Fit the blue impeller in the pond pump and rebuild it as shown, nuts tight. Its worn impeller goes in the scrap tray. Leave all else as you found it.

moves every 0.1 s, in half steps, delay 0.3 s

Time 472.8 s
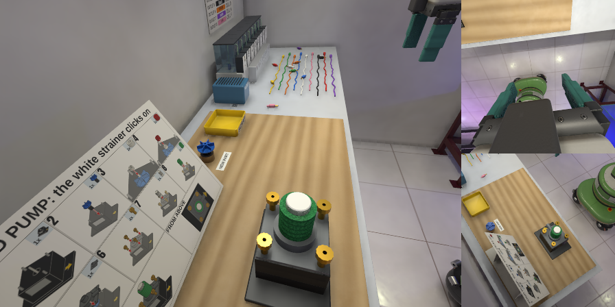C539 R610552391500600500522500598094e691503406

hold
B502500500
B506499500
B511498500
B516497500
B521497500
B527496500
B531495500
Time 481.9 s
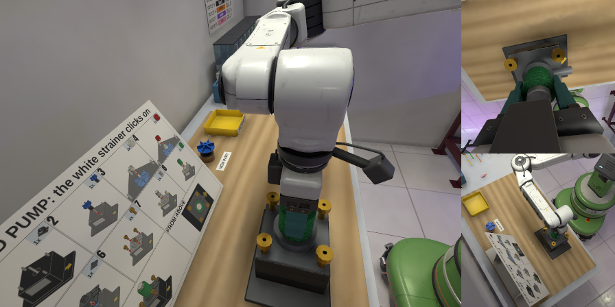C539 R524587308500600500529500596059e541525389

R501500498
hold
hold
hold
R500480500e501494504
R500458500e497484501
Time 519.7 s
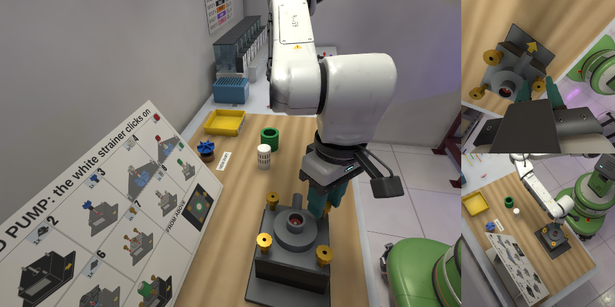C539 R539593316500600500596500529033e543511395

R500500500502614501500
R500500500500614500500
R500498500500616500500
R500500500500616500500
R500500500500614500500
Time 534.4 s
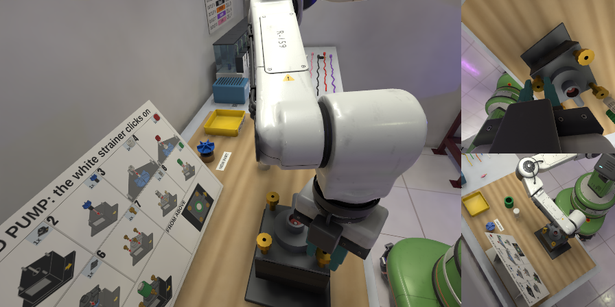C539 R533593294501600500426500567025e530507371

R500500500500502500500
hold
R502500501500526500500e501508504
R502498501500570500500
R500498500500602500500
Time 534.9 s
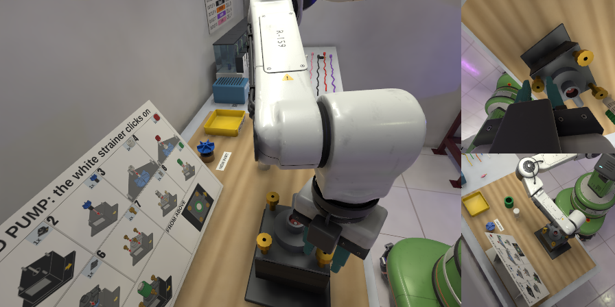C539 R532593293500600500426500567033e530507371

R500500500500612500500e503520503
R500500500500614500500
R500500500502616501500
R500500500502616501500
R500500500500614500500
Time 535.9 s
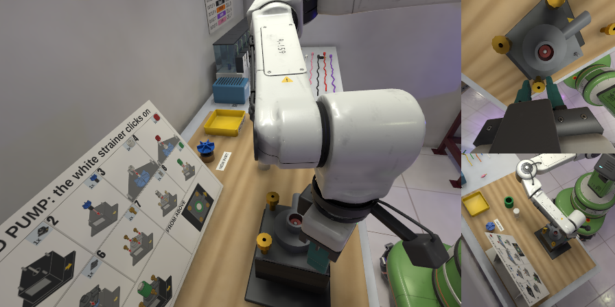C539 R532593294501600500575499566033e531514373

R500498500500614500500
R501500498500614500500e506528502
R502500501500614500500
R500500500500616500500
R500500500502616501500
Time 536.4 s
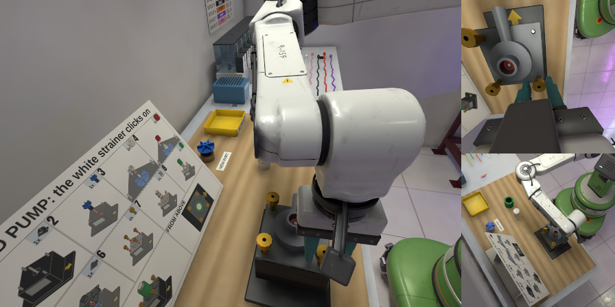C539 R532593294500600500595500469033e532519375

R500500500500614500500
R500498500500614500500e509534503
R502500501500616500500
R501500498500616500500
R500500500500614500500
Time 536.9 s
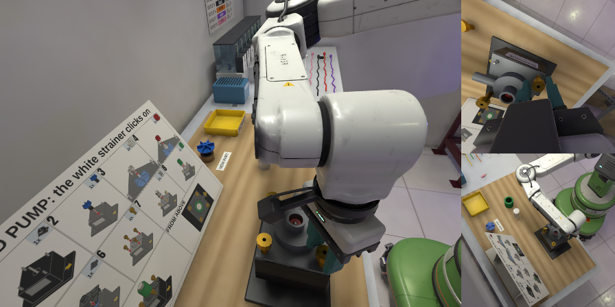C539 R532593294500600500511500401033e534528376

R500498500500614500500
R502498501502590501500
R500500500500546500500
hold
R500500500
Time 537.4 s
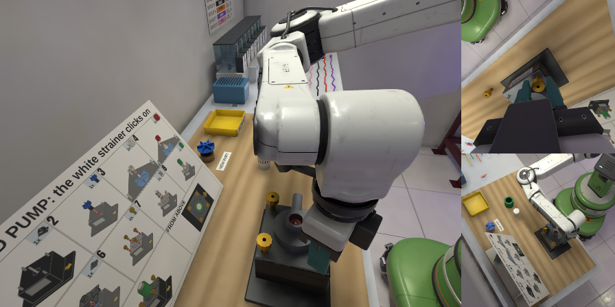C539 R532593293500600500420500440033e537536376

R502498501502498501479
hold
R500500500500500500500
hold
hold
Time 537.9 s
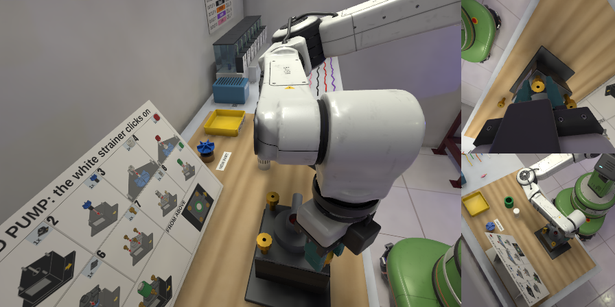C539 R532593294500600500414500449033e537537376

hold
R500500500500476500500
R500500500500430500500
R500500500500398500500e492474499
R500500500500386500500
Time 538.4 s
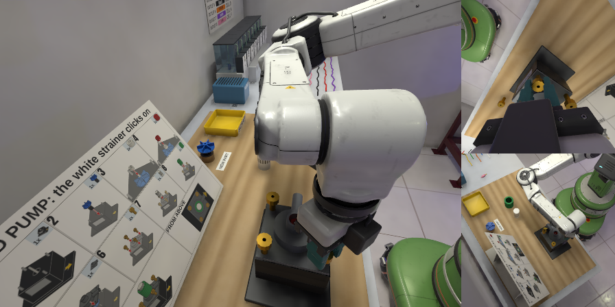C539 R532593294500600500415500448024e537536376

R500500500500386500500
R500500500500386500500
R500500500500386500500
R500500500500384500500
R500500500500384500500
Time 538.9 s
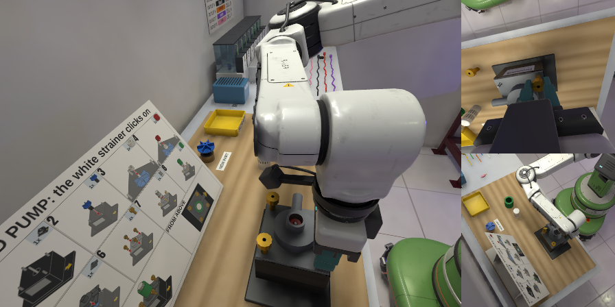C539 R532593293500600500491500400024e534528376

R500500500500386500500e494478498
R500500500500386500500
R499500502500384500500
R499500502500384500500
R499500502500386500500
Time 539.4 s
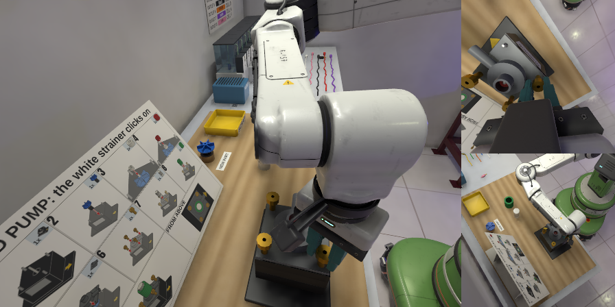C539 R532593293500600500581500442023e532521375

R499500502500386500500
R499500502500384500500e497482497
R499500502500384500500
R499500502500386500500
R497500501500386500500
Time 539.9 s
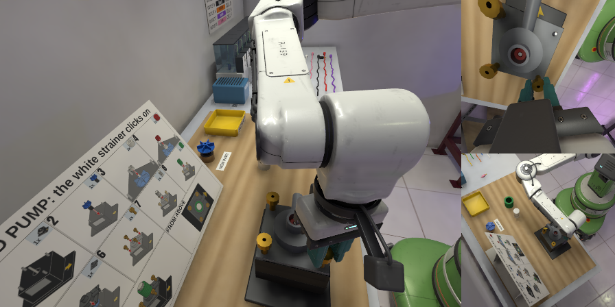C539 R532593293500600500591500541023e531514373

R497500501500386500500
R497500501500386500500e499490497
R497500501500384500500
R497500501500384500500
R498500499500386500500
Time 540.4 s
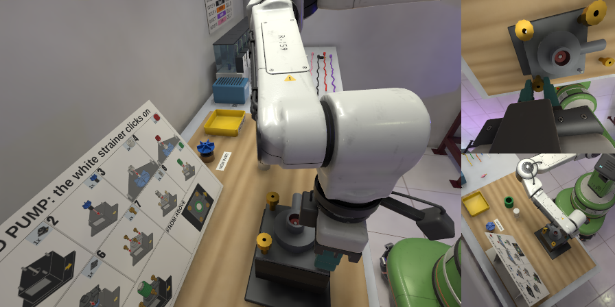C539 R533593293500600500511500599023e530510372

R498500499500410500500
R498500499500454500500
hold
hold
R498500499500500500510
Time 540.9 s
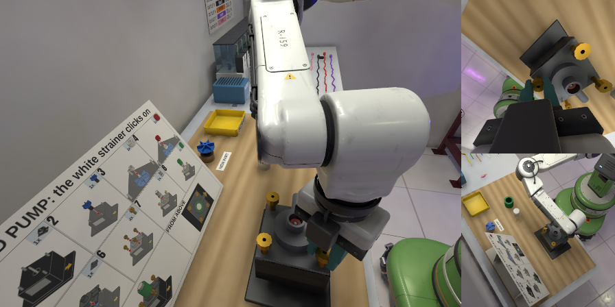C539 R533593294500600500428500569023e530507371

hold
hold
hold
hold
hold
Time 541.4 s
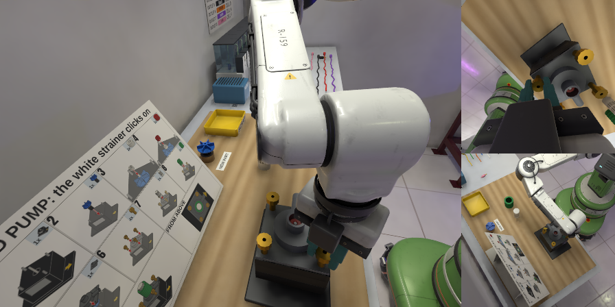C539 R533593294500600500426500567023e530507371

R500498500500510500500
R500498500500548500500
R500500500500588500500
R502500501500610500500
R502500501500614500500e504522508
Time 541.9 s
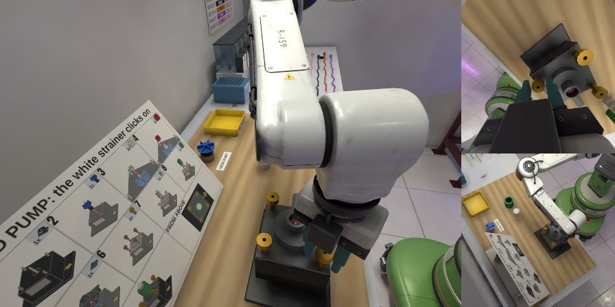C539 R532593293500600500430500572033e530507371

R500498500500614500500
R500500500500616500500
R501500498500616500500
R500500500500614500500
R500498500500614500500
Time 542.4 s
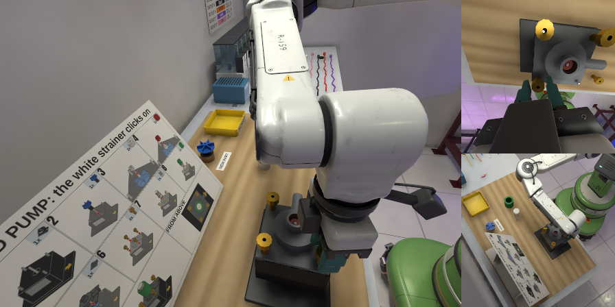C539 R532593294500600500511500599033e530511373

R500498500500614500500e504520506
R500500500500614500500
R502500501500616500500
R502500501502616501500e505528504
R500500500502614501500
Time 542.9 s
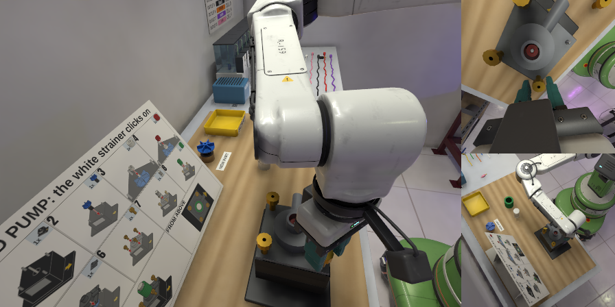C539 R532593293501600500595499530033e531516374

R500500500500614500500
R500498500499614502500
R500500500502616501500
R500500500500616500500
R500500500500614500500
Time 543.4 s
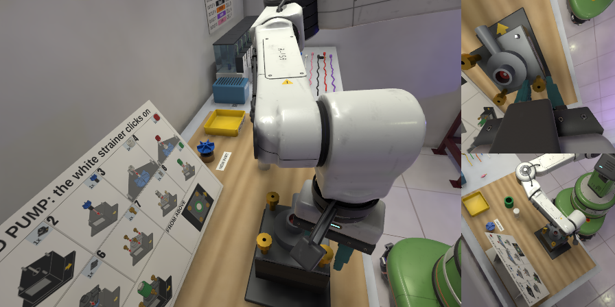C539 R532593294501600500581499441033e533522375

R500498500500614500500e509532503
R501500498502614501500
R502500501502616501500
R500500500500614500500
R500498500500606500500
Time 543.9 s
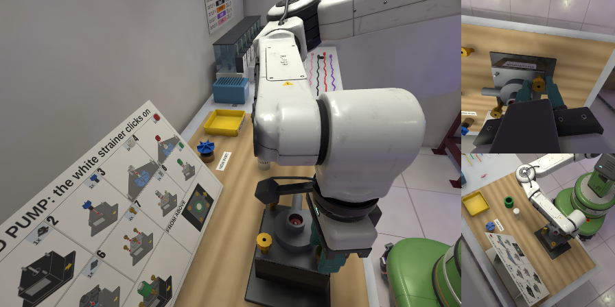C539 R532593293500600500479500402033e535530376

R500500500500568500500
R501500498500528500500
hold
R502500501500500500478
hold
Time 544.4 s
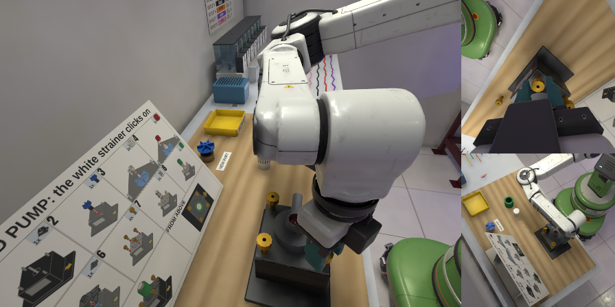C539 R532593293500600500414500449033e537536376

hold
hold
hold
hold
R500498500500492500500
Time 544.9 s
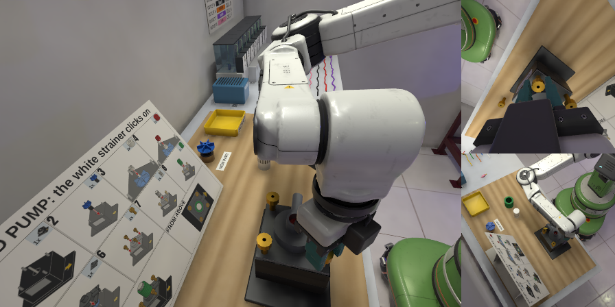C539 R532593294500600500414500449026e537536376

R500498500500452500500
R500498500500410500500e492478499
R500498500500390500500
R500498500500386500500
R500498500500386500500
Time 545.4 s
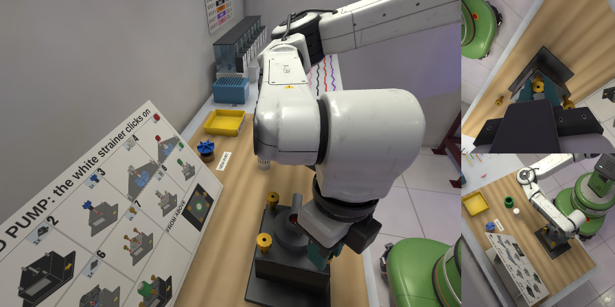C539 R532593294500600500428500431025e536534376

R500498500500386500500
R500498500500386500500
R500498500500384500500
R500498500500384500500
R500498500500386500500
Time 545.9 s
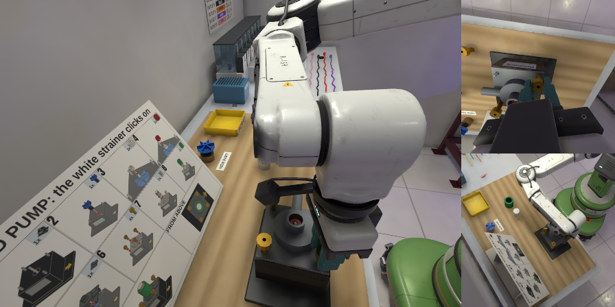C539 R532593293501600500522500402025e533525375

R500498500500386500500
R499498502498384499500e498482499
R499498502498384499500
R499498502500386500500
R499498502500386500500
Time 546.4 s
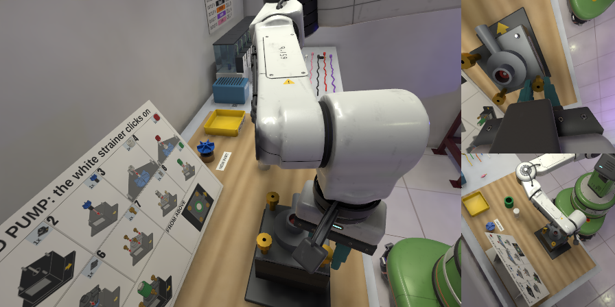C539 R532593293500600501592500460025e532519374

R499498502500386500500
R499498502500386500500
R499498502500384500500
R497498501500384500500
R497498501500386500500e499490497
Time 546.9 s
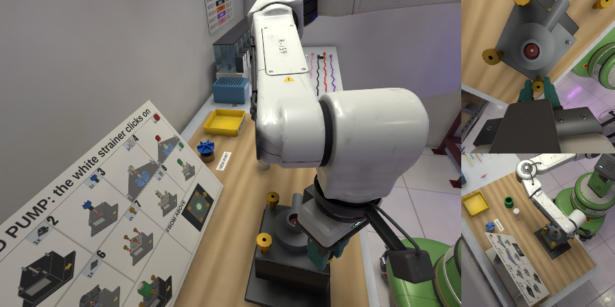C539 R533593293500600500574500567025e531513373

R497498501500386500500
R497498501499386502500
R498498499499384502500
R498498499499392502500
R498498499499432502500
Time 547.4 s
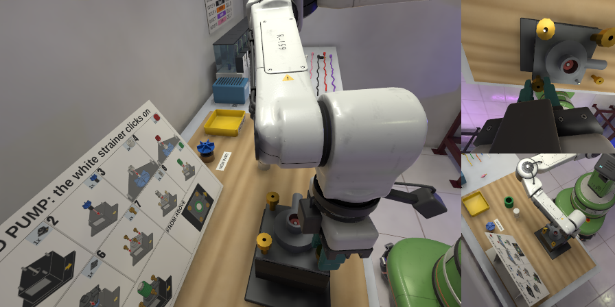C539 R533593293501600500480500598025e530509372

R498498499500474500500
hold
hold
R498498499499500502510
R498498499499500502508
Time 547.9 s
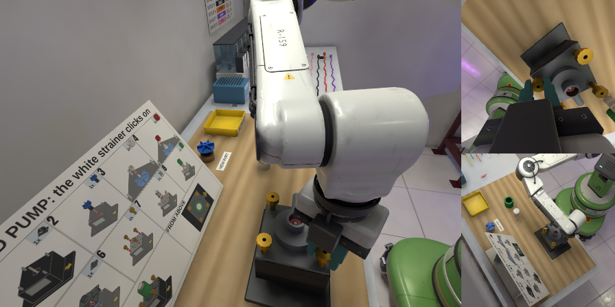C539 R533593294501600500426500568025e530507371

hold
hold
R500500500500510500500
R502500501500548500500
R500500500500588500500
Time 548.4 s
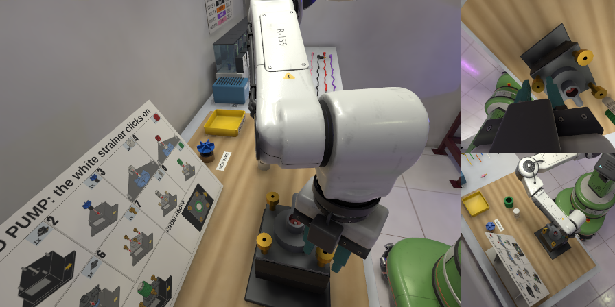C539 R532593293500600500426500567035e530506371

R500498500500610500500
R500498500500614500500e504522508
R502500501500616500500
R502500501500616500500
R501498498500614500500
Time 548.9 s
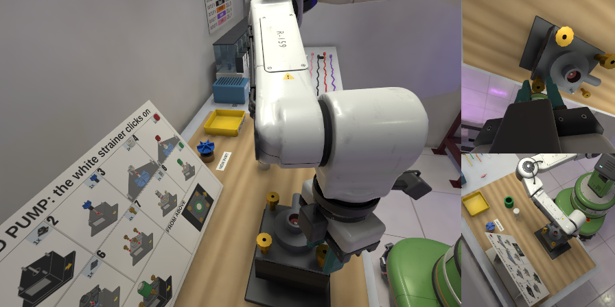C539 R532593293500600500481500598033e530508372

R500500500500614500500
R500500500500614500500
R500500500500614500500
R500500500500616500500
R500500500502616501500e504526506
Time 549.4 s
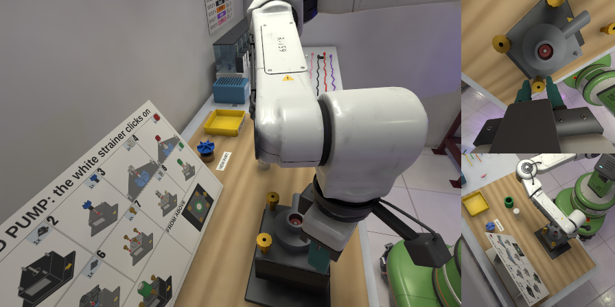C539 R532593293500600500581500558033e531514374

R502498501502614501500
R500498500500614500500
R500500500499614502500
R500500500500616500500
R501500498500616500500
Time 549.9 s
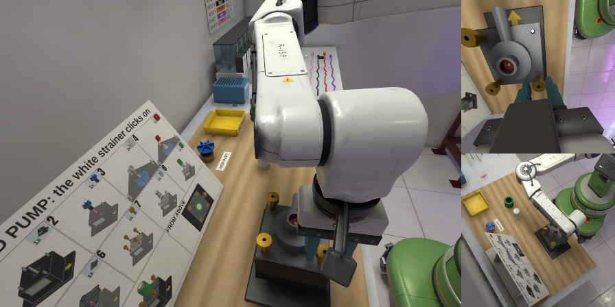C539 R532593294501600500591500459033e532520375

R500500500502614501500
R500500500502614501500e508532503
R500498500500614500500
R502500501500616500500
R502500501500616500500
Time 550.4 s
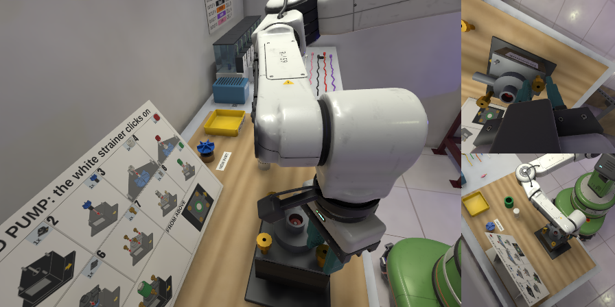C539 R532593293500600500521500402033e533524375

R500500500500614500500
R500498500500606500500
R500500500502568501500
R500500500502526501500
hold
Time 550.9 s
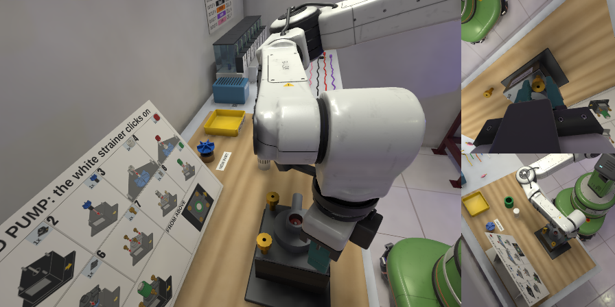C539 R532593293500600500421500439033e536534376

R500498500500500500479
hold
hold
hold
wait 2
R500500500
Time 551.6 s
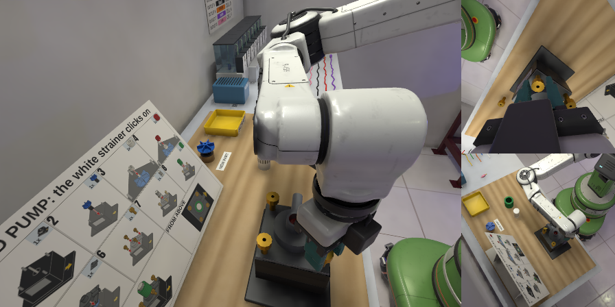C539 R532593293500600500414500449031e536535376

hold
R500500500500492500500
R500500500500454500500
R500500500500412500500
R500500500500390500500e492476499
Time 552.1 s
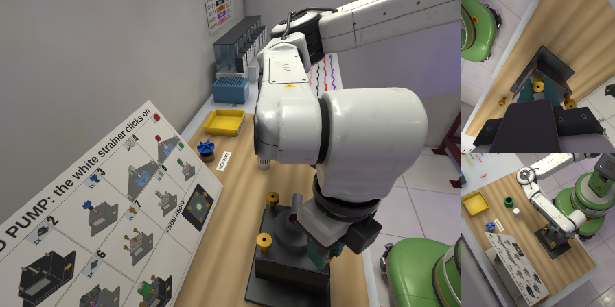C539 R532593294500600500415500447024e536535376

R500500500500386500500
R500500500500386500500
R500500500500384500500
R500500500500384500500
R500500500500386500500
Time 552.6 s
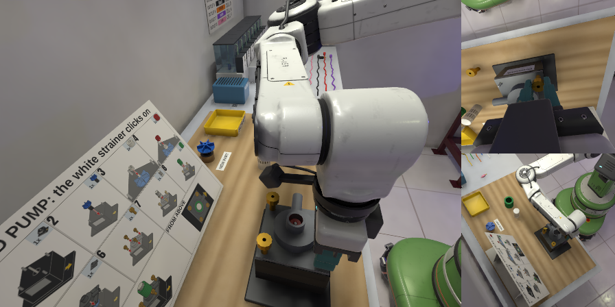C539 R532593293500600500491500400024e534528376

R500500500500386500500
R500500500500384500500
R500498500500384500500
R499498502500386500500e497482497
R499496502500386500500
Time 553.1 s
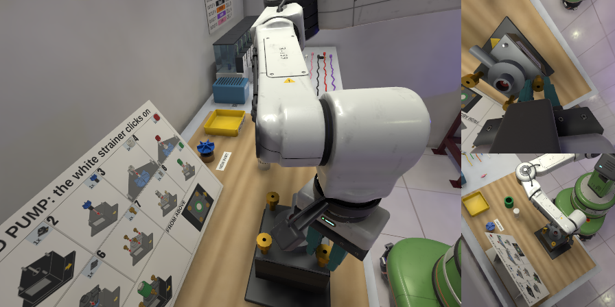C539 R532593293500600500575500434024e532521375

R499496502500386500500
R499494502500384500500
R499494502500384500500
R499494502502386501500
R499494502502386501500
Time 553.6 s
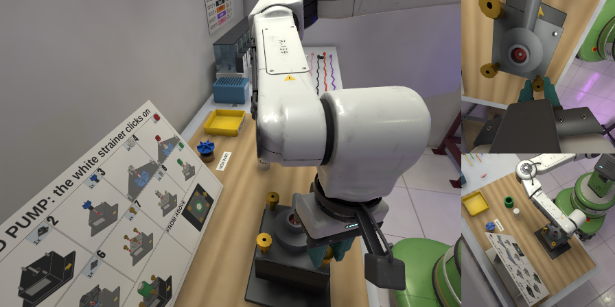C539 R532593293500600500591500541024e531514374

R497494501500386500500e499488497
R497494501500392500500
R500496500502432501500
R500498500502474501500
hold
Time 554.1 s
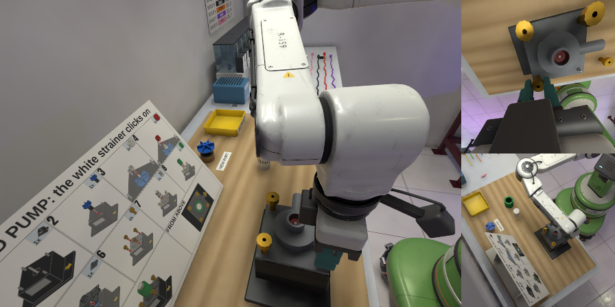C539 R532592293501600499521500598024e530511373

hold
R500484500
R501470504500504500500
R503460522500528500500
R507460547500556500500
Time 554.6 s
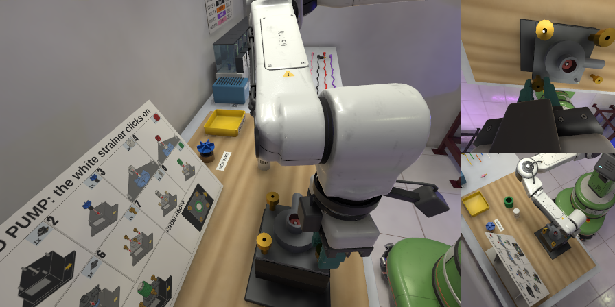C539 R532591293500600500501500600024e530509372

R508464573500580500500
R512472591500594500500
R513484600500600500500
R512498602500602500500
R512512602500602500500
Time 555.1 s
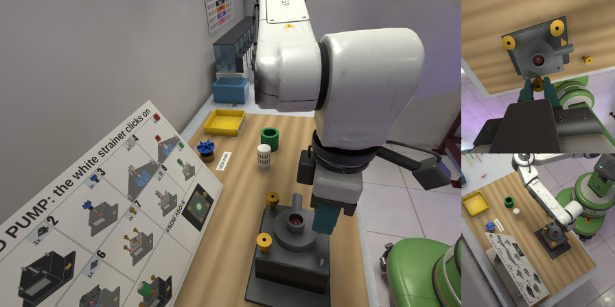C539 R534582305500600500544500590024e535503382

R513526600500600500500e579516581
R512544591501600498500e575534569
R510560580501600498500
R509576565502600501500
R507584551502600501500
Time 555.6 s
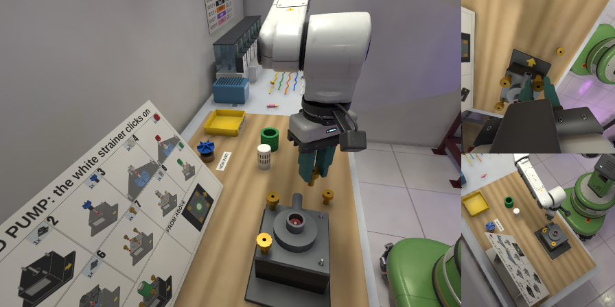C539 R537586334500600500599500510024e558505410

R504592531500598500500e540588514
R502588518500588500500
R502568507502554501500
R501544503502520501500
R501526498
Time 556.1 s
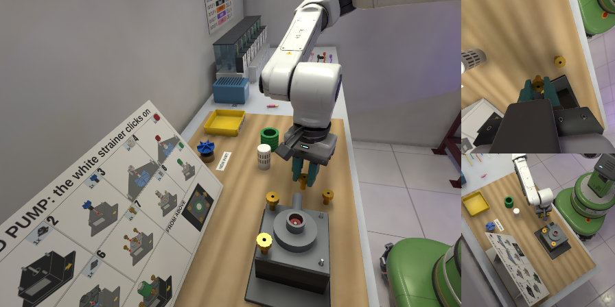C539 R539609345501600499571499430024e570524417

R501514498
R500506500
hold
hold
R500502500500500500515
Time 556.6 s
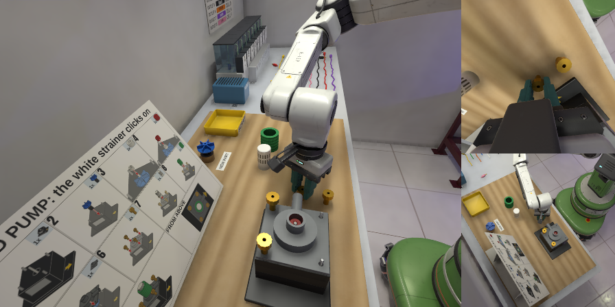C539 R539616345500600500565500424024e571529416

hold
hold
hold
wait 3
R500498500
hold
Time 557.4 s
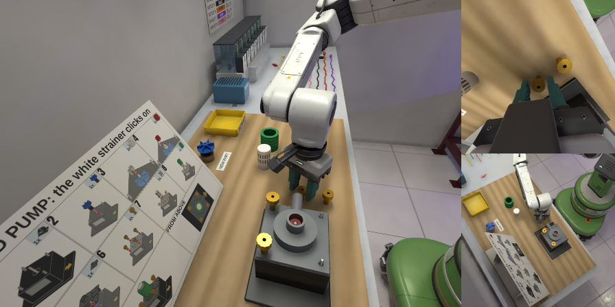C539 R539616346500600500565500424039e571529416

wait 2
R500482500
R501460498500506500500
R497440497500540500500
R492428493500578500500
R485424484500598500500
R479426476500602500500
